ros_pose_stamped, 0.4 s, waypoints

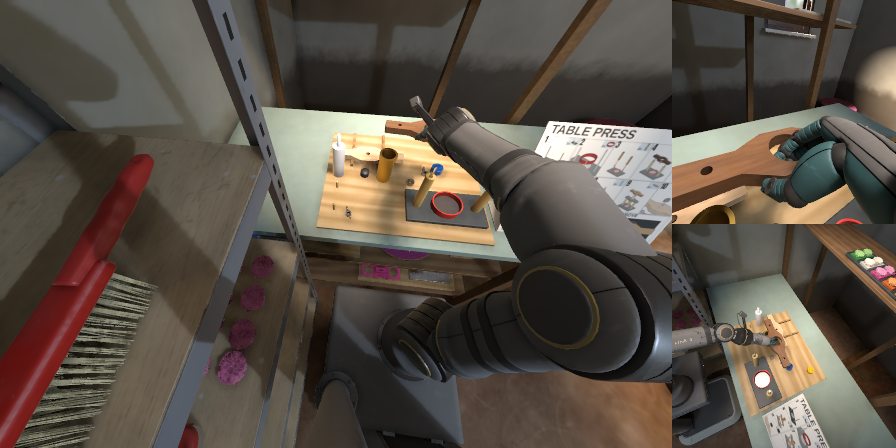R 532 2 1008, 52 35 -78, 62 -78 5, 17, tips 13 23 104, 18 53 105, 4 53 105. Base. Camera 7 167 1393, 51 6 -86, 12 -99 0
pose: {position: {x: 0.5325, y: 0.0015, z: 1.0078}, orientation: {x: -0.889, y: -0.317, z: -0.320, w: 0.085}}
gripper: {position: 0.0171}
thumb: {thumb_x: 0.0133, thumb_y: 0.0234, thumb_z: 0.1042}
index: {index_x: 0.0183, index_y: 0.0531, index_z: 0.1052}
middle: {middle_x: 0.0040, middle_y: 0.0533, middle_z: 0.1054}
base: {forward: 0.0000, left: 0.0000, turn_left: 0.000}

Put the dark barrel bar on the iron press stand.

pose: {position: {x: 0.4291, y: -0.0903, z: 1.0120}, orientation: {x: -0.886, y: -0.326, z: -0.318, w: 0.085}}
gripper: {position: 0.0026}
thumb: {thumb_x: 0.0143, thumb_y: 0.0418, thumb_z: 0.0980}
index: {index_x: 0.0175, index_y: 0.0411, index_z: 0.1009}
middle: {middle_x: 0.0041, middle_y: 0.0458, middle_z: 0.1022}
base: {forward: -0.0001, left: 0.0001, turn_left: 0.000}
